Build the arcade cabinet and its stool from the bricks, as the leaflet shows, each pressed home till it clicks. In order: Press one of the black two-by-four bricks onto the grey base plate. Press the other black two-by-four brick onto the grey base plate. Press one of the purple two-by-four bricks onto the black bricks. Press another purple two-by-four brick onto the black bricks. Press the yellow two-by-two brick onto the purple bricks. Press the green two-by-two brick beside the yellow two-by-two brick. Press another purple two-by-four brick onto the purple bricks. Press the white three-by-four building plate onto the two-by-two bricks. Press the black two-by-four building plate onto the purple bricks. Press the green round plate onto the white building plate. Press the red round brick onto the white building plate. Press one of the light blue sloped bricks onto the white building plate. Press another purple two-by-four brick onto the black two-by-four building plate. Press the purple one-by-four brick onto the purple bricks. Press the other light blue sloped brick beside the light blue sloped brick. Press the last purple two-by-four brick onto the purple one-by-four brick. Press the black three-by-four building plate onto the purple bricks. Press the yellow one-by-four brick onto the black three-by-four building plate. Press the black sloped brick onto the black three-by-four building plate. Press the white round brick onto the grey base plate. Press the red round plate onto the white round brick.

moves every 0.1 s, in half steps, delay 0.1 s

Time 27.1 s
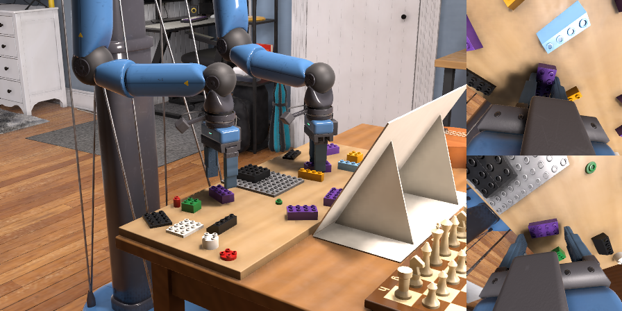C518 R489625590500600500551500414076e416563619 L549633636500600500517500401031e498563693

L481434492500512500500
L462442488502524501500
L432462479502542501500
L409484470500558503500
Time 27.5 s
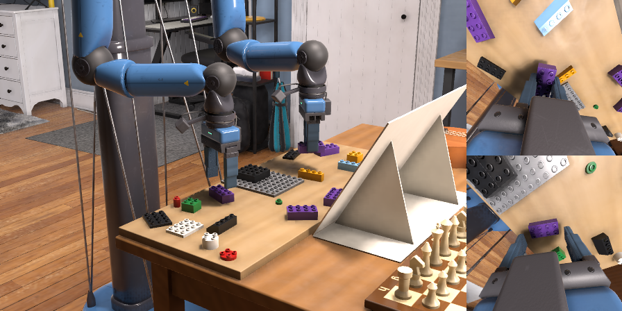C518 R489625590500600500551500414076e416563618 L543619634501600500503500400031e496563696

L397502466500564503500
L397512466499564502500
L403520471499560502500
L418526474499552502500
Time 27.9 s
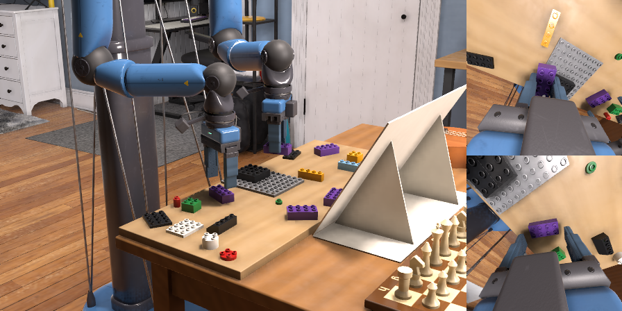C518 R489625590500600500551500414076e416563618 L520619627501600500457500410031e493563700

L444532483500534503500
L471534489500520503500
L489522495
L497510498
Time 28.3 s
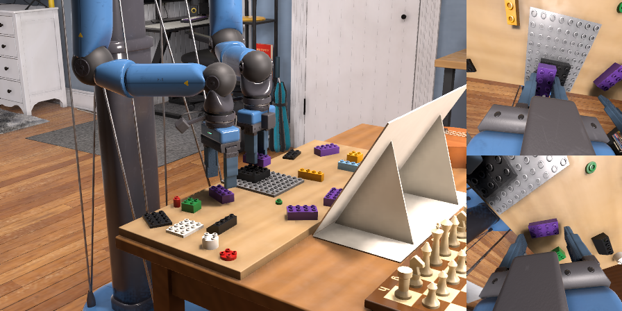C518 R489625590500600500551500414076e416563618 L510624624500600500438500422031e493563700

hold
L501504498
hold
L502506497
L502510497501500498500
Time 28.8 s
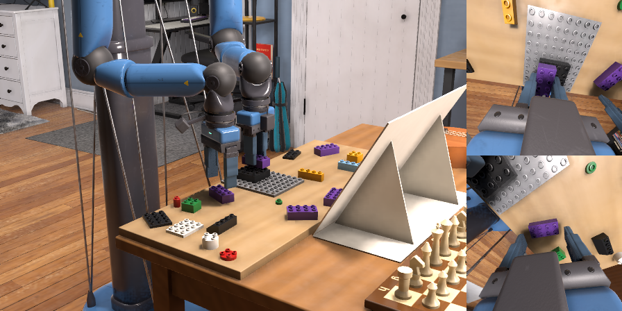C518 R489625590500600500551500414076e416563619 L509625624500600500438500422031e493563700

L502512497
L501512498
hold
hold
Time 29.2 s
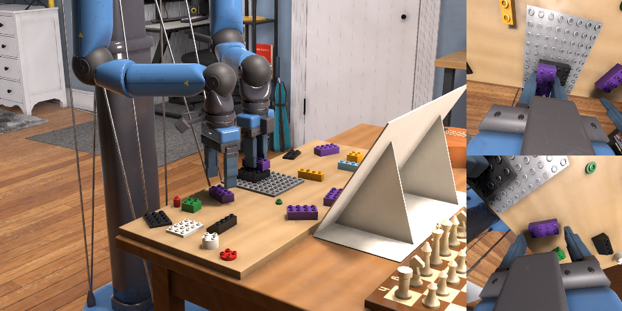C518 R489625590500600500551500414076e416563619 L509626624501600500438501422031e493563700

L501514498
L501520498
L501524498
L503528500
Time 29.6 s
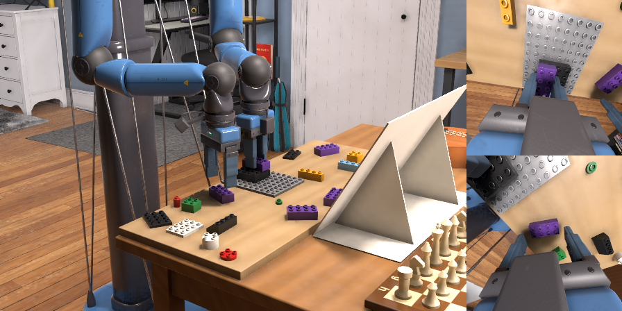C518 R488625591500600500551500414076e416563619 L509627624501600500438501422031e493563699

hold
hold
R505516496 L501514498500500500500
R505528496 L501506498
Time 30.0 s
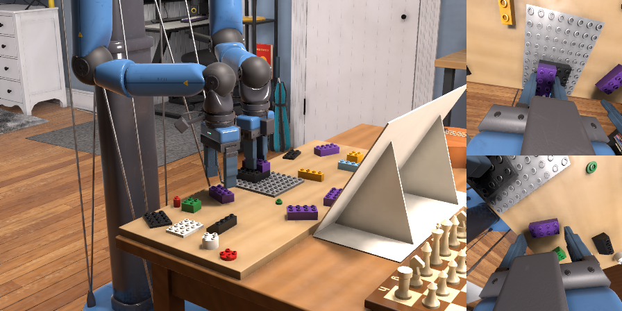C518 R489625591500600500551500414076e416563619 L509627624501600500438500422031e493563700

R504532498
R501532498 L501504498
R500526500
R501518498
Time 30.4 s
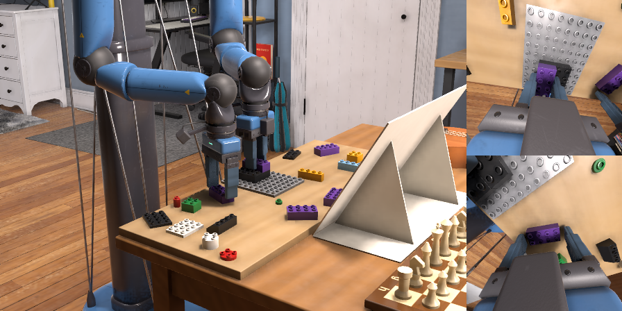C518 R489632590500600500551500414076e417563618 L509627624501600500438500422031e493563700

R501512498
R501510498
hold
hold
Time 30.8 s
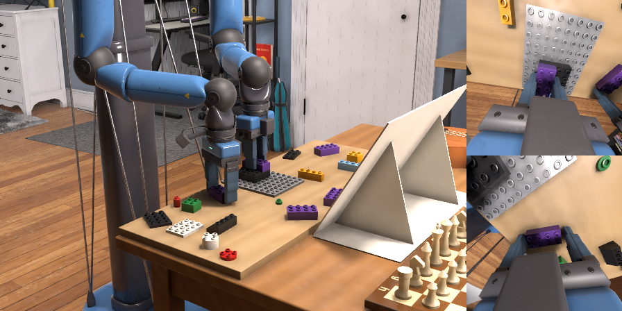C518 R489634590500600500551500414076e417563618 L509627624501600500438500422031e493563700

R503504500500500500460 L501504498500500500510
R503504500500500500460
R501504498500500500460
hold
R501502498500500500460
R501502498500500500490 L503504500
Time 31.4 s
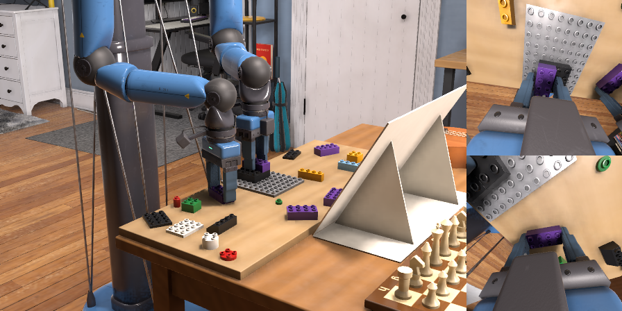C518 R489634590500600500551500414063e417563618 L509627624501600500438500422041e493563700

R501504498500500500490
R501504498500500500490
L501504498
hold
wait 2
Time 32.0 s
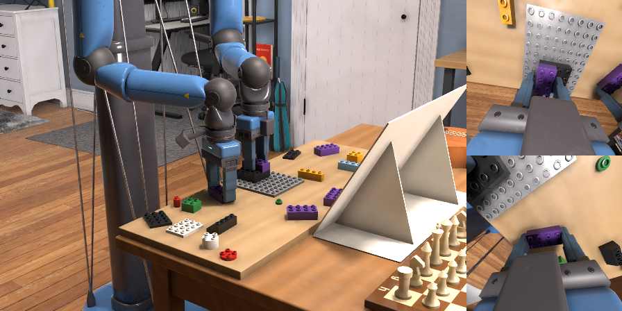C518 R489634590501600500551500414063e417563618 L509628624501600500438500422041e493563700

R503504500
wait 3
R502474501 L501474498
R504444505 L506448502
R513438519500492503500 L534458514
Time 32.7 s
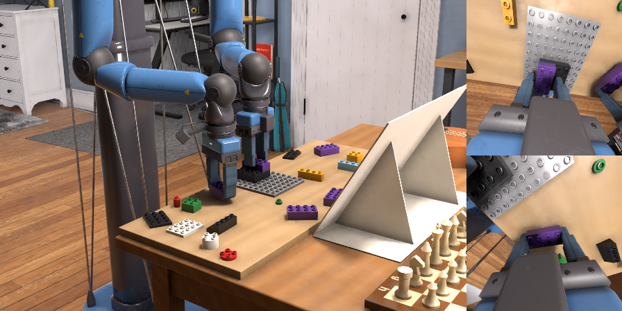C518 R489629591501600500551499414063e417563618 L509623624501600500438500422041e493563700

R524444539500484503500 L565480529502500501503
R541460563502474501500 L589496540
R553478581502466501500 L603504545
R552492583502466501500 L608508549500500500500
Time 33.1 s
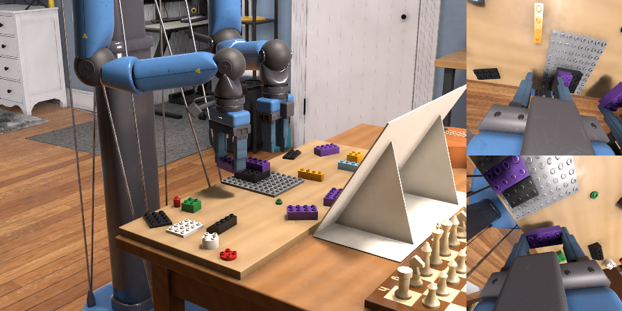C518 R495618602500600499563500423063e418563616 L524618631500600500438500422044e492563702

R546502574503470500500 L609508550
R532512552501478498500 L608508549
R520520531500486500500 L609508547
R510516514 L609510547
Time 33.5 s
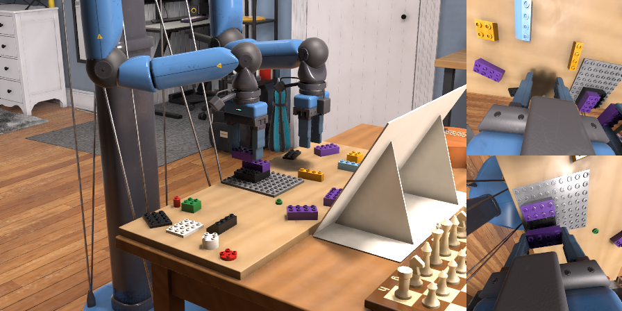C518 R504618616500600499577500437063e425563614 L548619642499600499438499422044e494563699

L608514549
L600516546
L590518539
L564524528
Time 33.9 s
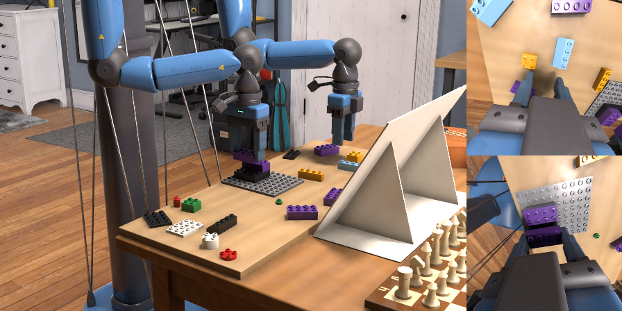C518 R504619617500600499578500438063e426563614 L569621652499600499438499422044e502563693

L538528515
R501504498 L518520505
hold
hold
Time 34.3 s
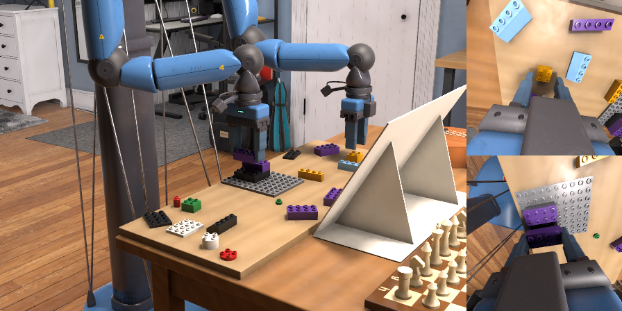C518 R504619617500600499578500438063e426563614 L577625655500600500438500422044e508562691

R503516500501500498500
R503528500
R503528500
R503524500
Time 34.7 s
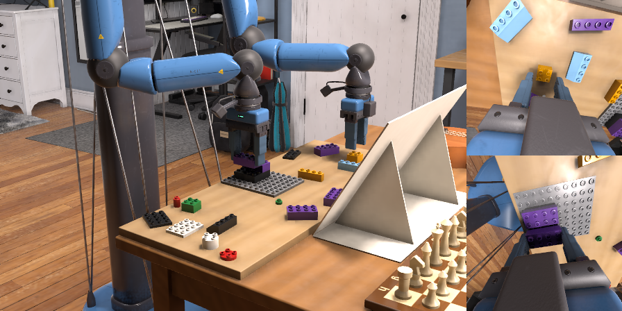C518 R504623617500600500578500438063e426563614 L577625655500600500438500422044e508562691

R503518502
R503512502
R503510500
R503510500
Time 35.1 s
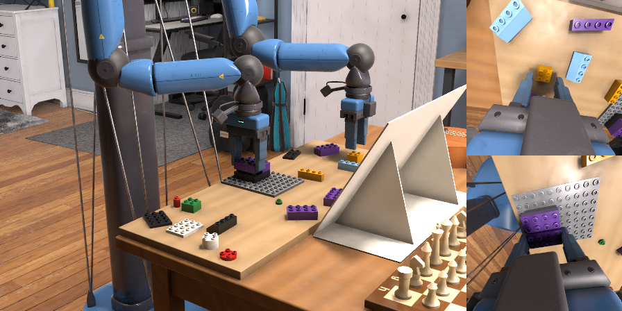C518 R505626617500600500578500438063e426563614 L577625655500600500438500422044e508562691

hold
hold
R501514498
R501520498
R501524498
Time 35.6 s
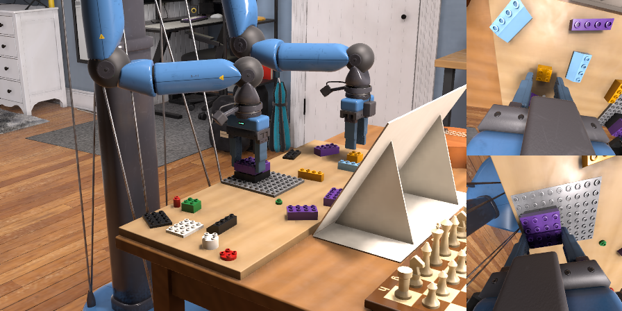C518 R505627617500600500578500438063e427563614 L576625655500600500438500422044e508562691

R501528498
hold
hold
R501514498 L506518499
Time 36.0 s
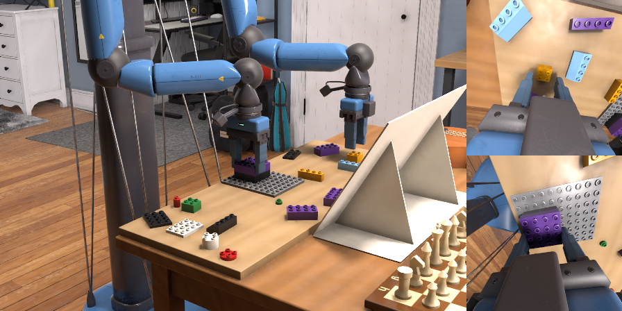C518 R505627617501600500578499438063e427563614 L576625655500600500438500422044e508562691

R501506498 L506530499
L504534498
R501504498 L501530498
L501526498
